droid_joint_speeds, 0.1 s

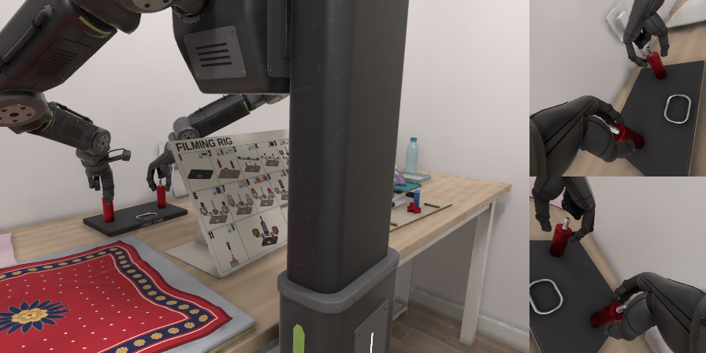R joints 65 29 -100 74 41 -35 52, 594 -106 81, -1 -1 -100, 94 35 -1, 30, tips 8 17 105, 21 59 105, 6 60 106, -8 34 48, -18 35 44. L joints 58 25 -88 73 45 -38 34, 585 63 82, -2 0 -100, -87 49 2, 29, tips 17 -20 104, 20 -61 106, 4 -62 105, -8 -34 49, -18 -34 44. Torso joints 841. Base. Camera -361 460 356, 66 -72 -22, -74 -67 1

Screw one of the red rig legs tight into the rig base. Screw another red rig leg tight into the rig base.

[0.18, -0.06, -0.33, -0.26, 1.71, 0.44, -1.98, 0.73, 0.010, 0.042, 0.000, -0.005, -0.029, 0.000, 0.000, -0.034, 0.000, 0.000, -0.005, 0.022, 0.005, 0.000, 0.011, -0.16, -0.12, 0.20, 0.06, -0.55, -0.53, 0.84, 0.71, -0.011, -0.031, 0.000, 0.000, 0.032, 0.003, 0.006, 0.050, 0.005, -0.001, 0.001, 0.019, 0.005, 0.005, 0.026, 0.001, 0.000, 0.000, 0.00]
